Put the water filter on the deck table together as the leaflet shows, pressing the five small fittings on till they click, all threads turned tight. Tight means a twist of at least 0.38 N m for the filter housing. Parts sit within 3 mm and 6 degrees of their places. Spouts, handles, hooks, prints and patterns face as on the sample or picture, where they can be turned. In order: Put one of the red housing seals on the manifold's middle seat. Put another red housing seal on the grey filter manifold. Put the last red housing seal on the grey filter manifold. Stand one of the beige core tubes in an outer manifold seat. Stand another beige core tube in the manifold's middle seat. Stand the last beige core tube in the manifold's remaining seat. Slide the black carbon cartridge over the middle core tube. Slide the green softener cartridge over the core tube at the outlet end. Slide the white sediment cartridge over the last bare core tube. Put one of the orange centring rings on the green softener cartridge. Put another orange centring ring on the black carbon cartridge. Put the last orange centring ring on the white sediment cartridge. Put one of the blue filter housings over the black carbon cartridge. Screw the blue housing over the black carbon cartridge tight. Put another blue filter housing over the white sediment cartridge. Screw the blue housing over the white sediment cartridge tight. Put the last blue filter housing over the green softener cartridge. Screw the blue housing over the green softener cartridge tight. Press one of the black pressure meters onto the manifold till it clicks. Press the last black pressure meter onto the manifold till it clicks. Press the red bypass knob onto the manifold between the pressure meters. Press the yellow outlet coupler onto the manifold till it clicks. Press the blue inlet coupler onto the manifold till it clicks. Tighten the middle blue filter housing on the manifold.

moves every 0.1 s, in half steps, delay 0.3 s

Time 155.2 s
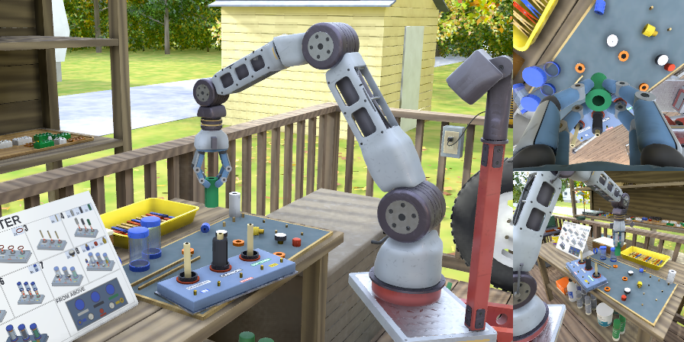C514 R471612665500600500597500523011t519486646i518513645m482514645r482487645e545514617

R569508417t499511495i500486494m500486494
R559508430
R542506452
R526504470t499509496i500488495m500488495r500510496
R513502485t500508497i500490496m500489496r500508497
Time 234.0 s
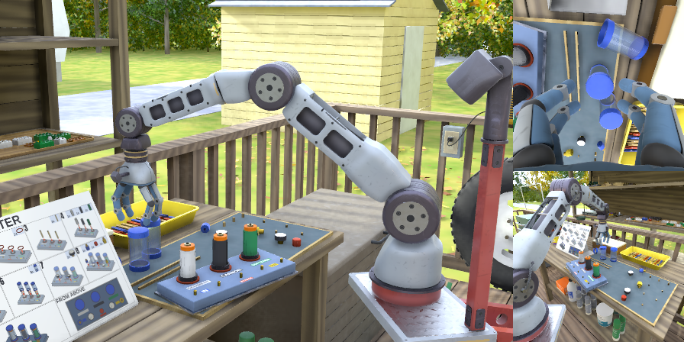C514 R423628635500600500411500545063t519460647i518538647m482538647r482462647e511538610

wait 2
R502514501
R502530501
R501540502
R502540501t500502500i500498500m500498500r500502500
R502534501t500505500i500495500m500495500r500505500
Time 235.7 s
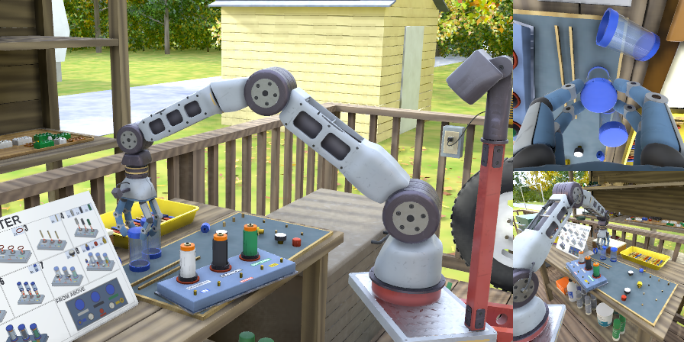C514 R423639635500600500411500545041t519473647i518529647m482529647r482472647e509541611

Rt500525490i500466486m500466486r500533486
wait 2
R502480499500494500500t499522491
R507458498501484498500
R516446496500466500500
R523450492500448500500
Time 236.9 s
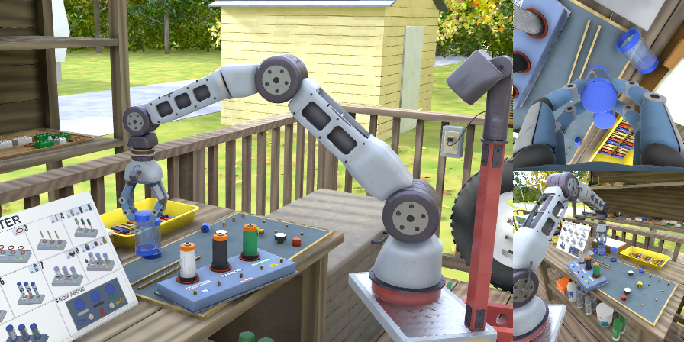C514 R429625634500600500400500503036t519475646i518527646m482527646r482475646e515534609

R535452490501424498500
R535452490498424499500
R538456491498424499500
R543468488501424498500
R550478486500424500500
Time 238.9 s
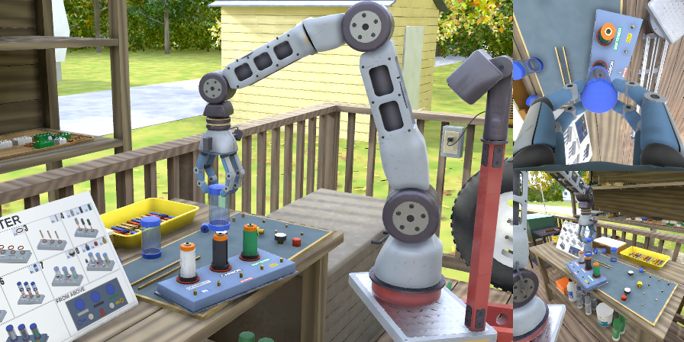C514 R478604620501600500584499446036t519475646i518527646m482527646r482475646e561504596

R500500500
hold
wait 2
R501514498
R502532499
R501552498
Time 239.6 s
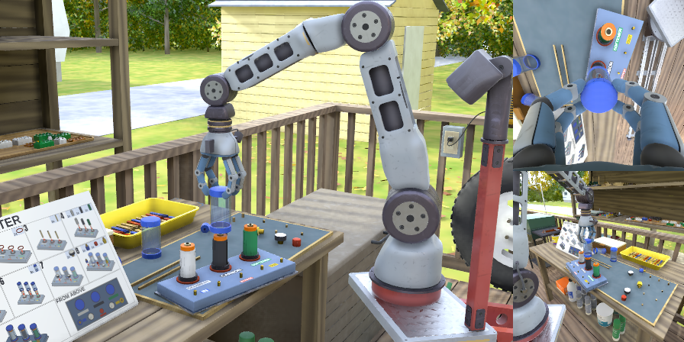C514 R478605620501600499585499448036t519475646i518527646m482527646r482475646e561504596

R500562500t499522492i501467486m501467486r501531487
R500566500i501467486m501467486r501531487
R500562500i501467486m501467486r501531487
R500546500i501467487m501467487r501531488
R500530500i501468487m501467487r501531488
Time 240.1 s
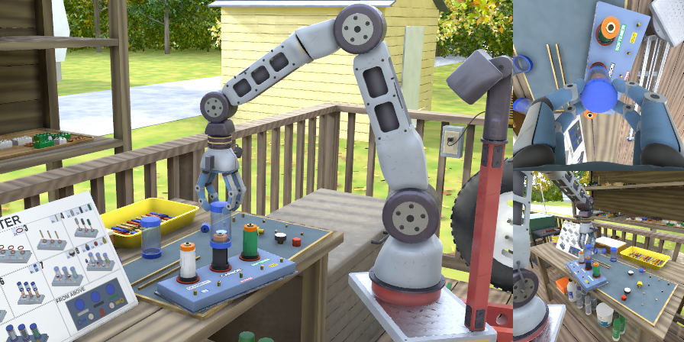C514 R479617620501600499585498448036t519475646i518527646m482527646r482474646e557505598

R500512500i501468487m501467487r501531488
R500504500i501468487m501467487r501531488
Ri501467487m501467487r501531488
Ri501467486m501467486r501531487
Ri501467486m501467486r501531487
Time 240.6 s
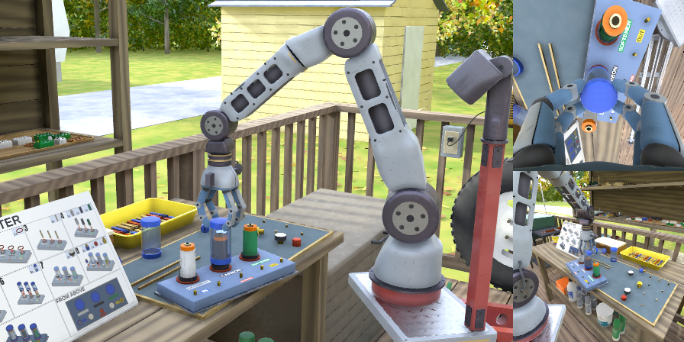C514 R479626620501600499585499448036t519475646i518527646m482527646r482474646e551507599

Ri501468487m501467487r501531488
Ri501468487m501467487r501531488
Ri501468486m501467486r501531487
R500500500i501467486m501467486r501531487
R498504499502500501500i501467486m501467486r501531487
R498508499502500499500i502468487m502467487r502531488
R498510499i502468487m502467487r502531488
R500510500i502468487m502467487r502531488
R500510500i502468487m502467487r502531488
R500500500i502468487m502467486r502531488
Ri502468487m502467487r502531488
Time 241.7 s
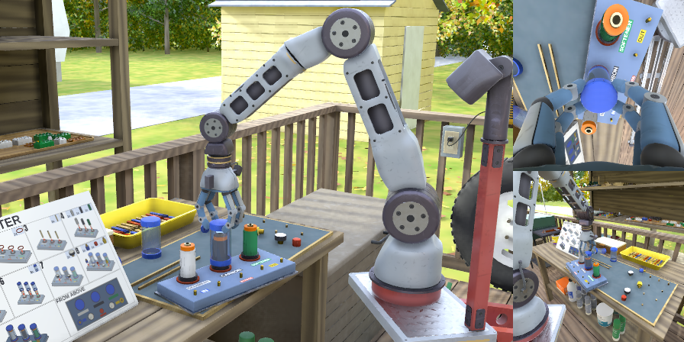C514 R478627620502600500586499448036t519475646i518527646m482527646r482474646e550508599

Ri502468487m502467486r502531488
Ri502468487m502467486r502531488
Ri502468487m502467486r502531488
Ri502468486m502467486r502531487
R499500502500502500500t499520493i502470488m502469488r502529489
R501500502500524500500t499518494i502472490m502472490r502526491
R501500502500552500500t499517495i502475491m502474491r502524492
R501500502500580500500t499516495i502476492m502476492r502522493
R502500501500600500500t499515495i502477492m502477492r502521493
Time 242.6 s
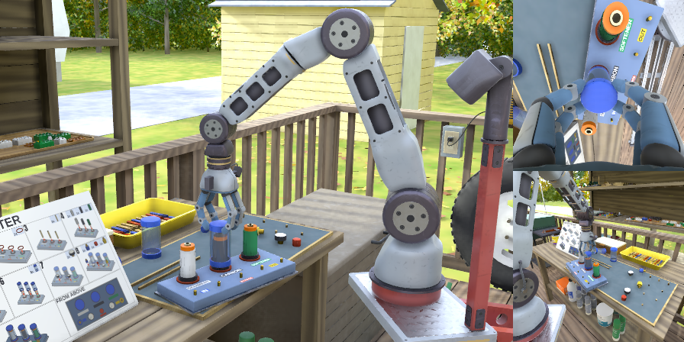C514 R478628620502600500584499446036t519475646i518527646m482527646r482474646e550508599

R502500501500610500500i502478492m502477492r502521493
R502500501500614500500t499514496i502479493m502478493r502520494
R502500501498614499500i502479493m502478493r502520494
R502500501498612499500i502479493m502479493r502519494
R502500501500612500500i502479494m502479493r502519494
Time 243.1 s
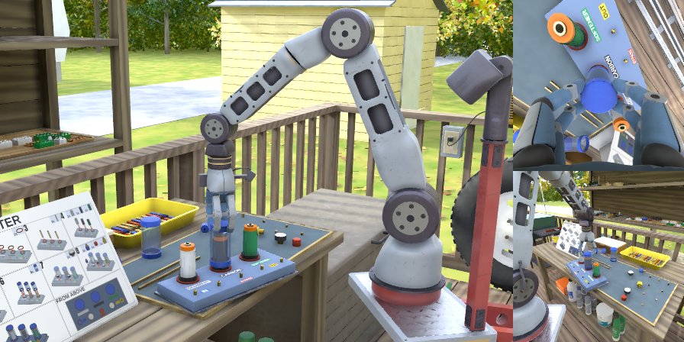C514 R478628620501600499519499402037t519475646i518527646m482527646r482474646e551508599

R502500499500614500500i502480494m502479493r502519494
R501500498500614500500t499513496i502480494m502479493r502519494
R501500498498612499500i502479493m502479493r502519494
R501500498499612502500i502480493m502479493r502518494
R500500500499612502500i502480493m502479493r502518494
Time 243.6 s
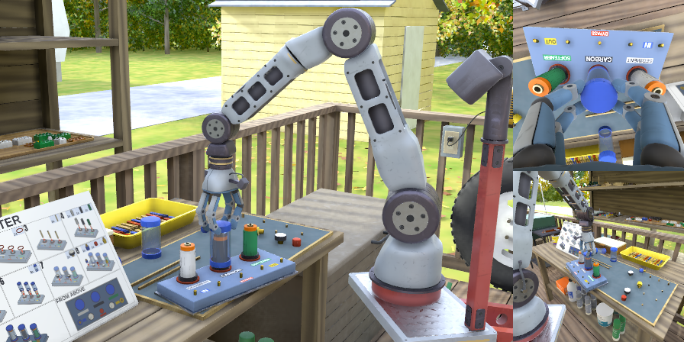C514 R479628620500600499426499433037t519475646i518527646m482528646r482474646e551507599

R500500500500612500500i502480493m502479493r502518494
R498500499500612500500i502480493m502479493r502518494
R498500499499612502500i502480493m502479493r502518494
R498500499499612502500i502480494m502479493r502519494
R498500499499612502500i502480494m502479493r502519494
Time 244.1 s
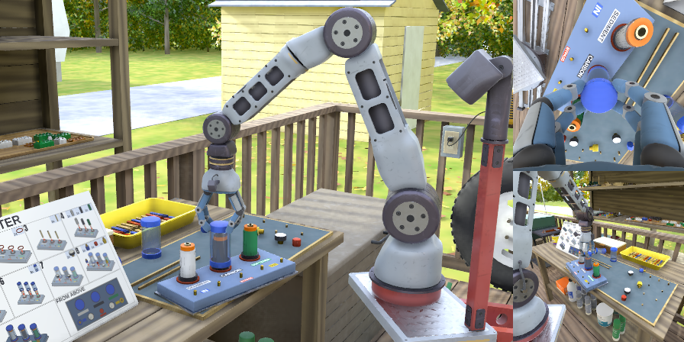C514 R479628619499600500404499528037t518474646i518527646m482527646r482474646e552507599

R498500499499612502500i502480494m502480493r502519494
R498500499499612502500i502480494m502480493r502519494
R498500499500612500500i502480494m502480494r502519495
R498500501500610500500i502480494m502479494r502519495
R498500501500610500500i502480494m502479494r502519495
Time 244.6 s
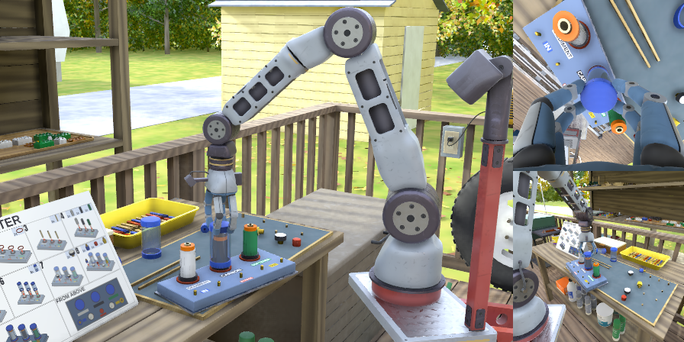C514 R478628619499600501474499597037t518474646i518527646m482527646r482474646e551507599

R498500501500612500500i502480494m502479493r502519494
R498502501500612500500t500511497i501484495m501483495r501515496
R499502502502612501500t500504499i501494499m501493499r501506499
R499502502502610501500t500499500i500500501m500500501r500499500
R499502502500596500500i500501500m500501500
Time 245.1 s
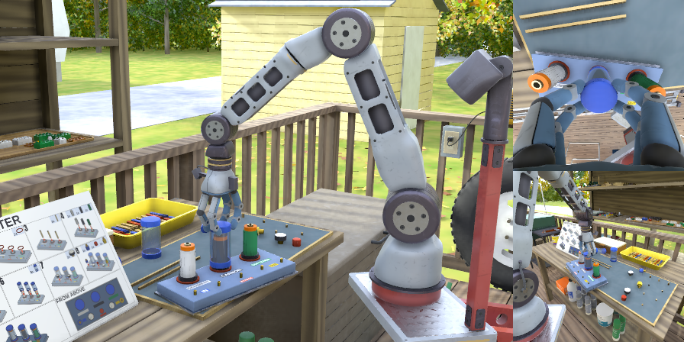C514 R478628619500600501561499579037t518474646i518527646m482528646r482474646e551508599

R499502502500572500500t500499500r500499500
R499502502500520500500t500499500i500500499m500500499r500499500
R500502500500464500500t500497500i500502500m500502500r500497500
R500502500500422500500t500493500i500506500m500506500r500493500
R500500500500398500500i500506500m500507500r500493500
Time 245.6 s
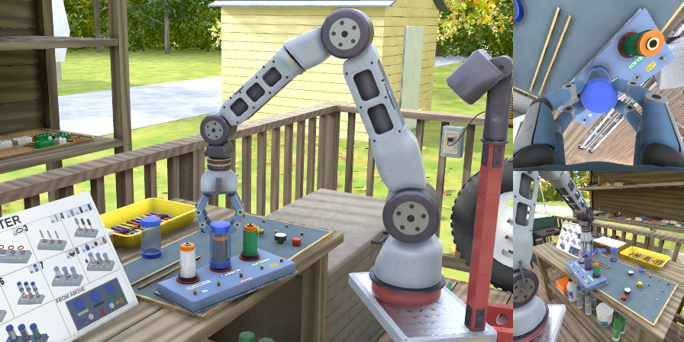C514 R478628620501600501600499501041t519473647i518529646m482530646r482472646e550508599

R502500501500388500500t500496500m500506500r500496500
R502500501500388500500i500501500m500501500
R500500500500388500500i500499500m500498500
R500500500498388499500
R500500500498386499500
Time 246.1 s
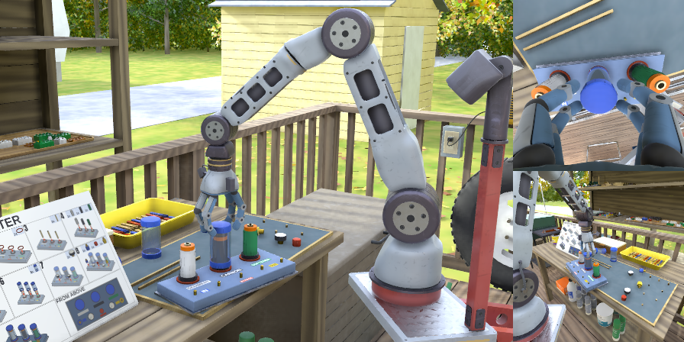C514 R478629620500600501576499565053t519466647i518535646m482536646r482466646e550508599

R500500500500386500500
R500500500500388500500
R500500500501388498500
R500500500501388498500
R500500500500386500500
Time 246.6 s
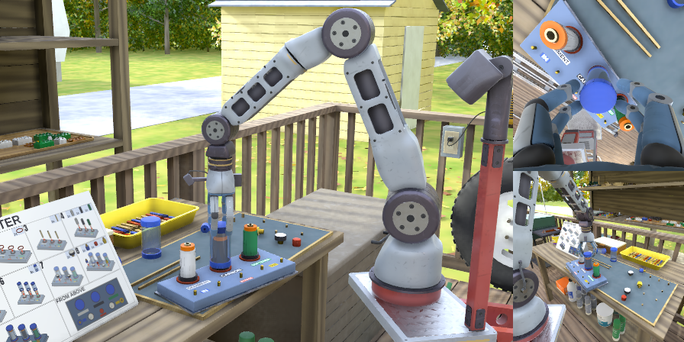C514 R478629620500600500484500599053t519466647i518534646m482534646r482466646e551508599

R500500500500386500500
R500500500500388500500
R500500500500388500500
R502500501500388500500
R500500500500388500500
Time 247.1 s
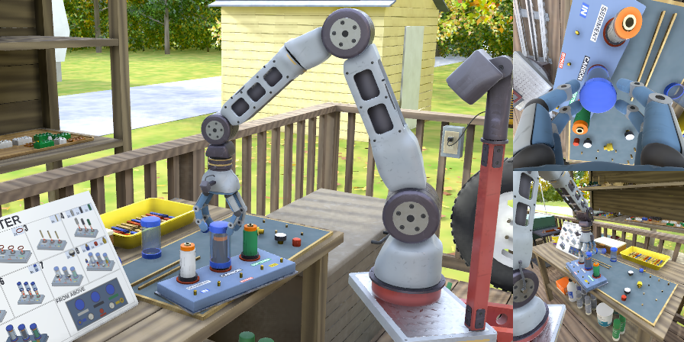C514 R478629620500600500404500527053t519466647i518534646m482534646r482466646e551508599

R500500500500386500500
R500500500500386500500
R500500500502388501500
R500500500502388501500
R500500500501388498500
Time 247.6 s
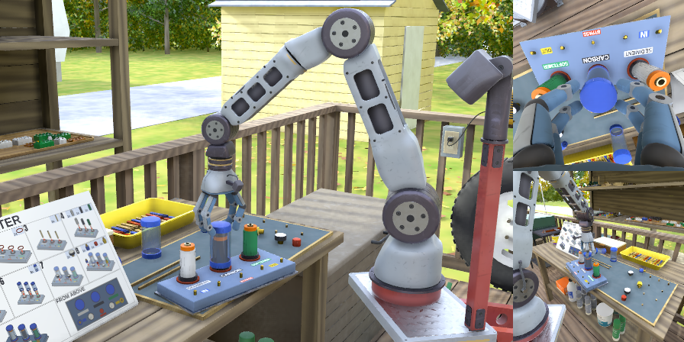C514 R478629620500600500428500431053t519466647i518534646m482534646r482466646e551508599

R500500500501388498500
R500500500500386500500
R500500500500386500500
R500500500500390500500t500501500i500499500m500499500r500501500
R500500500500404500500t500505500i500495500m500495500r500505500
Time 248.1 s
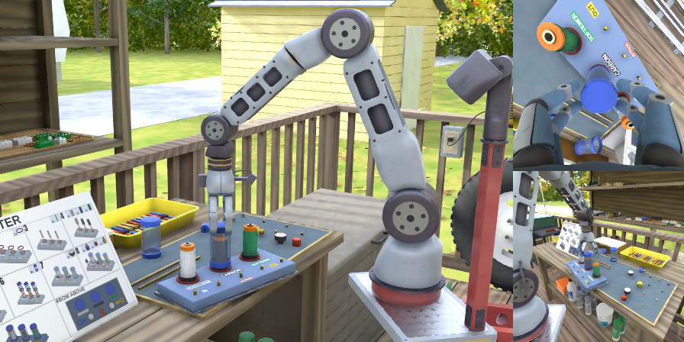C514 R478629620500600500522500402053t519466647i518534646m482534646r482466646e550508599

R500500500500424500500
R500500500500456500500t500505500i500495500m500495500r500505500
R500500500500484500500t500505500i500495500m500499500r500505500
R500500500t500505500m500501500r500505500
Rt500502499m500496499r500503499
